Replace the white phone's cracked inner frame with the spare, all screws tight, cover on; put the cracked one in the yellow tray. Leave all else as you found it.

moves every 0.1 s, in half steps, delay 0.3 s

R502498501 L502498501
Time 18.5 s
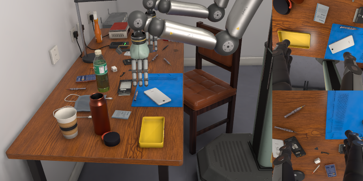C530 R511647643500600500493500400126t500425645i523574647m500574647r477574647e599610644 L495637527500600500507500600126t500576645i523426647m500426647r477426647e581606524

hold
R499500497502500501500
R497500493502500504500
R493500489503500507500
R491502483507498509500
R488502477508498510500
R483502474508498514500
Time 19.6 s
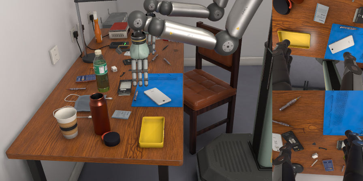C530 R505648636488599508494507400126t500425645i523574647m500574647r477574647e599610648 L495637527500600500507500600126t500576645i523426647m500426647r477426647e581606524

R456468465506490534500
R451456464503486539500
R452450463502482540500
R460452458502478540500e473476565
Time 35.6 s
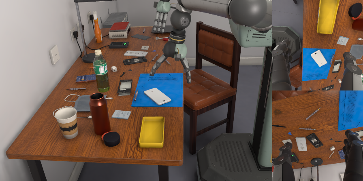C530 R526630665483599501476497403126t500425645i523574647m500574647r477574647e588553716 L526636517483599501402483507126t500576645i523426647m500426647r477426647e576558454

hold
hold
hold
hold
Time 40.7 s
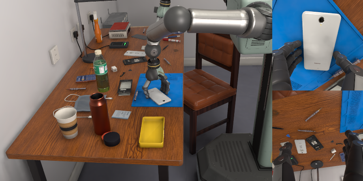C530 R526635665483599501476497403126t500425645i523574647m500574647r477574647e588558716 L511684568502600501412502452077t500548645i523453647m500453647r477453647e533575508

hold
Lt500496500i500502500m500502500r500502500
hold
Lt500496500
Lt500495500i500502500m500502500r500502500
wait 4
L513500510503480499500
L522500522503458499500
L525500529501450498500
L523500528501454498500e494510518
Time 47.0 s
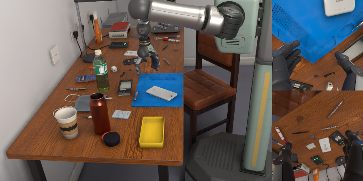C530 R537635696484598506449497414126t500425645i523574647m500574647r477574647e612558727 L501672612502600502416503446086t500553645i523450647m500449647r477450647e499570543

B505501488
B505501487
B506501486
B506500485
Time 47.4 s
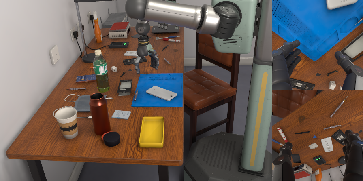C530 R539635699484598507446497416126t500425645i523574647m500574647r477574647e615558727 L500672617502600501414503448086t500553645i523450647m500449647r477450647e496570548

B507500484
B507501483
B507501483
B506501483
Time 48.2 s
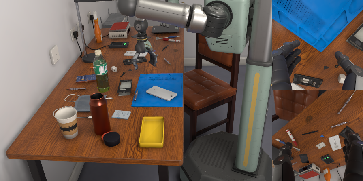C530 R546635709485598508437497422126t500425645i523574647m500574647r477574647e623558729 L498672631502600501409503458086t500553645i523450647m500449647r477450647e487570562

B507501484
B506501485
B506500485
B506500485
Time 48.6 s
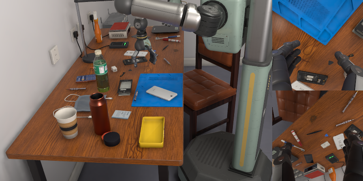C530 R549635713485599509434497425126t500425645i523574647m500574647r477574647e628558730 L498672637503600501408503462086t500553645i523450647m500449647r477450647e483570570

B505500487
B504501489
B504501490
B504501491
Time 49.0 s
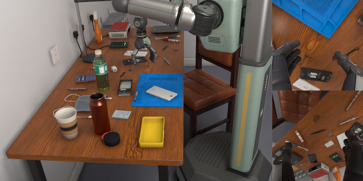C530 R552635717486599510430497428126t500425645i523574647m500574647r477574647e632558730 L498672644503600501406503466086t500553645i523450647m500449647r477450647e480570577

B503500493
B502500494
B501500496
hold
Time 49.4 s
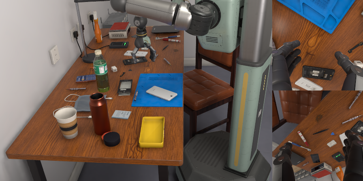C530 R554635719486599510429497430126t500425645i523574647m500574647r477574647e634558730 L498672647503600501405503468086t500553645i523450647m500449647r477450647e479570581

B501500499
hold
B501500499
B500500498
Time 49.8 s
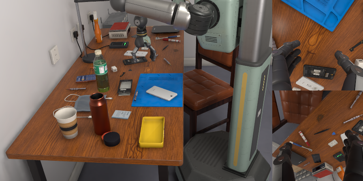C530 R555635719486598510428497430126t500425645i523574647m500574647r477574647e635558730 L498672648503600501405503469086t500553645i523450647m500449647r477450647e478570582

B501500497
B501500497
B502500497
B502500496
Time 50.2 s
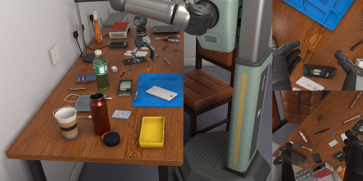C530 R555635720486599510428497431126t500425645i523574647m500574647r477574647e635558730 L498672649503600501405503470086t500553645i523450647m500449647r477450647e478570583

B502500495
B502501494
B502501493
B503500493
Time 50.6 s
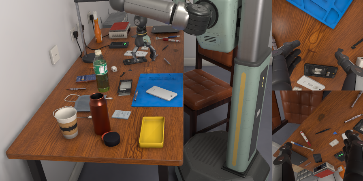C530 R556635721486599510427497432126t500425645i523574647m500574647r477574647e636558730 L498672651503600501404503471086t500553645i523450647m500449647r477450647e477570585

B503500493
B503500493
B503500492
B503500492
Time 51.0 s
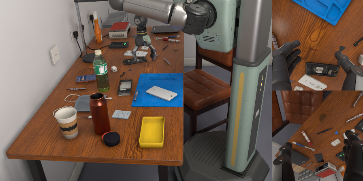C530 R558635723486598511426497433126t500425645i523574647m500574647r477574647e638558730 L498672653503600501404503473086t500553645i523450647m500449647r477450647e476570588

B503501492
B504501492
B504500491
B504500491
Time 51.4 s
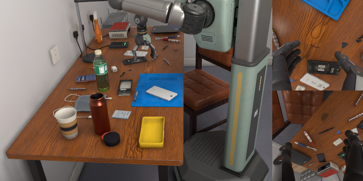C530 R560635724487599511424497435126t500425645i523574647m500574647r477574647e640558730 L499672657503600501403503475086t500553645i523450647m500449647r477450647e475570592

B499500502
hold
hold
hold
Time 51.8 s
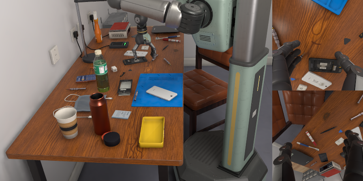C530 R561635726487599511423497436126t500425645i523574647m500574647r477574647e642558730 L499672659503600500403503477086t500553645i523450647m500449647r477450647e474570595

hold
hold
hold
hold
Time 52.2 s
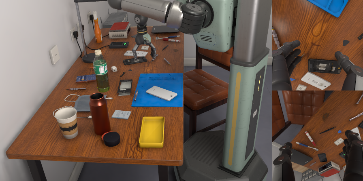C530 R560635725487599511423497436126t500425645i523574647m500574647r477574647e641558730 L499672658503600501403503476086t500553645i523450647m500449647r477450647e474570594

hold
hold
hold
hold
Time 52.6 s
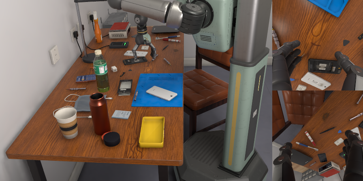C530 R560635725487599511423497436126t500425645i523574647m500574647r477574647e641558730 L499672658503600501403503476086t500553645i523450647m500449647r477450647e474570594

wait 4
B499500503
B497500507
B496499509
B497499507
B501501495
B501505481
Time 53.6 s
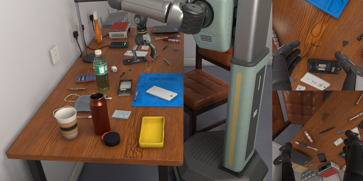C530 R559635724487599511424497435126t500425645i523574647m500574647r477574647e640558730 L499672656503600501403503475086t500553645i523450647m500449647r477450647e475570591

B500511466
B497516454
B497518446
B497518447
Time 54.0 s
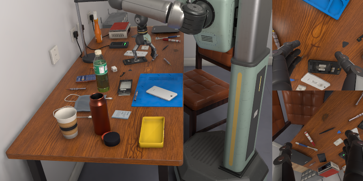C530 R562636725487599511422497437126t500425645i523574647m500574647r477574647e645558726 L500672658503600500403503477086t500553645i523450647m500449647r477450647e474570595

B498514457
B498508474
hold
hold
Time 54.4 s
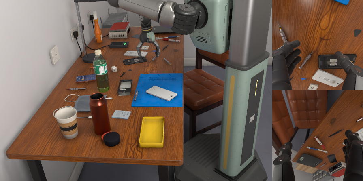C530 R579635722489598513414497450126t500425645i523574647m500574647r477574647e661558712 L507672666503600500400503493086t500553645i523450647m500449647r477450647e472570609

hold
hold
hold
Lr500499500
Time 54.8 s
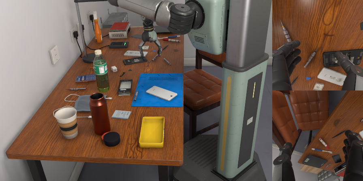C530 R582635722489599513412497452126t500425645i523574647m500574647r477574647e662558711 L509672669503600500400503496086t500553645i523450647m500449647r477450647e472570610

Lt500503501i500492500m500497500r500492500
Lt500510502i500475497m500489501r500475497
Lt500517501i500463491m500482500r500463491
Lt500515500i500464487m500481499r500464487
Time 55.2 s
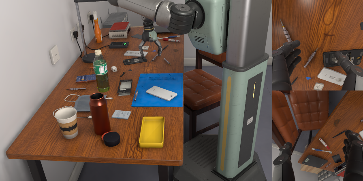C530 R582635722489599514412497452126t500425645i523574647m500574647r477574647e662558711 L509672668503600500400503496087t500554645i523448647m500449647r477448647e472570610

Lt500513499i500472485m500487499r500472485
Lt500509499i500483489r500483489
Lt500505499
hold
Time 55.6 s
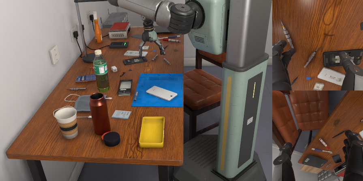C530 R582635722489599514412497452126t500425645i523574647m500574647r477574647e662558711 L509672668503600500400503496125t500570646i523406636m500428647r477406636e472570610

L497498498500502500500t500499500m500502500
L470486496500522500500t500496500m500505500
L437472493500546500500t500493500m500508500
L422464491500558500500t500490499m500509499
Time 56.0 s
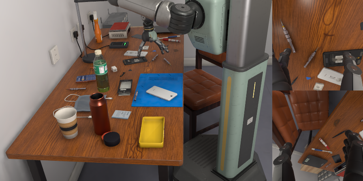C530 R582635722489599514412497452126t500425645i523574647m500574647r477574647e662558711 L508672668503600500400503496126t500575645i523398629m500426647r477397629e472570610

L420466490501560503500t500490499m500510499
L419478491501560503500t500491499m500510499
L416492492499560502500t500493500m500510500e499480483
L415498491499562502500t500494500m500511500
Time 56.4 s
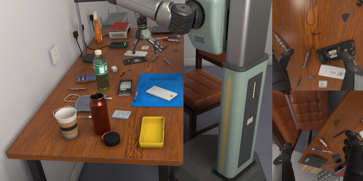C530 R582635722489599514412497452126t500425645i523574647m500574647r477574647e662558711 L495666668503600499404503529112t500566645i523398629m500436647r477397629e469565603

L414498493501562503500t500494500m500511500
L415498491502560501500t500493499m500512496e492508490
L415498491500562500500t500492500m500511492e491514492
L415500491499562502500t500492500m500511488e491518495
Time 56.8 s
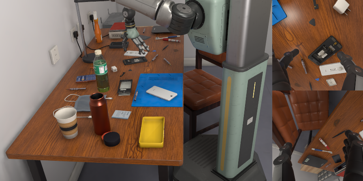C530 R582635722489599513412497452126t500425645i523574647m500574647r477574647e662558711 L477665666501600499427502569091t500558645i523398629m500449646r477397629e468561599

L415500491501562503500t500491498m500510488e494516499
L415500491502562501500t500491495m500510492e495518501
L416498492502562501500t500491491m500510496e498518508
L416498492500562500500t500491489m500510499e501522514
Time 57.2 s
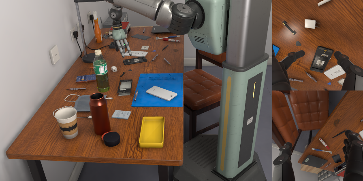C530 R582635722489598514412497452126t500425645i523574647m500574647r477574647e662558711 L458665665501600499465501594067t500550645i523398629m500465637r477397629e466564597

L417500490499560502500t500490488m500510500e502526520
L426512491501554503500t500490492m500505500e502532524
L440526495502546501500t500492496m500505500e503540527
L447534494500542500500t500493499e505546531
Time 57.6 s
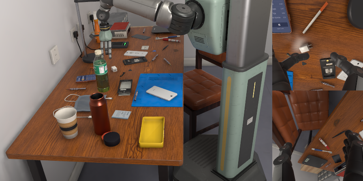C530 R582635722489598514412497452126t500425645i523574647m500574647r477574647e662558711 L439665664501600500510500599043t500537635i523398629m500477631r477397629e466568599

L450536494500540500500t500494500e509548536
L450536494500540500500t500493501e514554543
L452534495502538501500t500495500e519550542
L470520496502524501500t500495500
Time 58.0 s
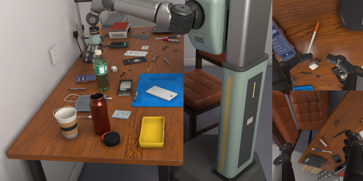C530 R582635722489598514412497452126t500425645i523574647m500574647r477574647e662558711 L426671663500600500544500590027t500527629i523398629m500482631r477397629e467577604

L490506497t500498500
Lt500498498i500501501m500505497r500501501
Lt500499500i500499500m500500499r500500499
Lt500499499m500501499r500500499
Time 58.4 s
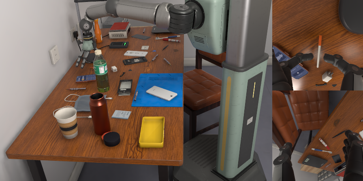C530 R582635722489599514412497452126t500425645i523574647m500574647r477574647e662558711 L417677663501600500562499578021t500521629i523398629m500483631r477397629e469583610

Lt500498500m500498501r500499499
hold
L504498498
hold
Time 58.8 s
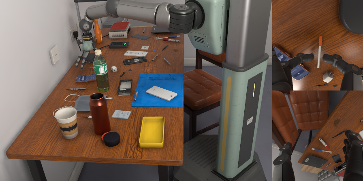C530 R582635722489598514412497452126t500425645i523574647m500574647r477574647e662558711 L417677663500600500562500578018t500520629i523397629m500485629r477398629e469583610

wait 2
L509516496
L515532495499498502500
L517540494
L515538495500498500500e499534502
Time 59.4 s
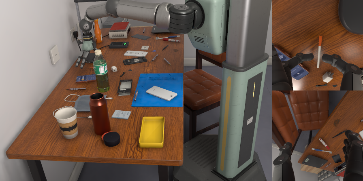C530 R582635722489599514412497452126t500425645i523574647m500574647r477574647e662558711 L417677663500600500562500578018t500519629i523398630m500484630r477397629e469584609

L510524494e500530504
hold
hold
hold
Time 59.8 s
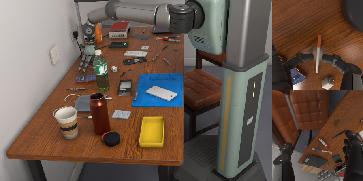C530 R582635722489599514412497452126t500425645i523574647m500574647r477574647e662558711 L420686662500600500561500579017t500519629i523398630m500484630r477397629e467589608

hold
L501504498
L501508498500498500500
L501510498
L503510499
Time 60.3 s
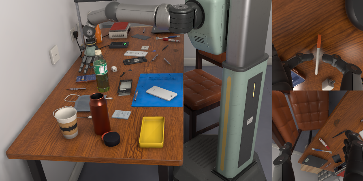C530 R582635722489599514412497452126t500425645i523574647m500574647r477574647e662558711 L420686662500600500561500579017t500519629i523398630m500484630r477397629e468589608

L504512498
L502512497r500502502
hold
hold
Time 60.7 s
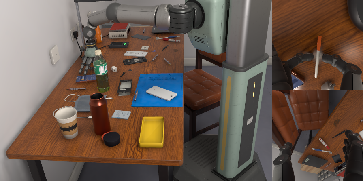C530 R582635722489598514412497452126t500425645i523574647m500574647r477574647e662558711 L420688663499600499560501580017t500519629i523398630m500484630r477394626e468591609

Lr500506506
Lr500507506
Lt500498500i500499499m500501500r500506506
L502502497t500495500m500504500r500504504
L502500497
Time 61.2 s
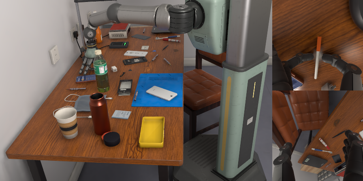C530 R582635722489598514412497452126t500425645i523574647m500574647r477574647e662558711 L420689662499600498560502580016t500518629i523398630m500484630r477394625e469591610

Lt500496500m500504500
Lt500496500m500504500
L501500498m500504500
Lt500497500m500504500
Lt500496500m500504500
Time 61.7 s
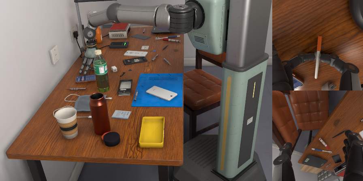C530 R582635722489599514412497452126t500425645i523574647m500574647r477574647e662558711 L420689662499600498560502580008t500514629i523399630m500488630r477394626e469591610

Lt500496500m500504500r500503503
L502500497t500500499m500501499
L502496497t500498498i500501500m500505497r500505504
L502490497t500497497i500503502m500507495r500507507
L502486497t500495497i500504503m500508496
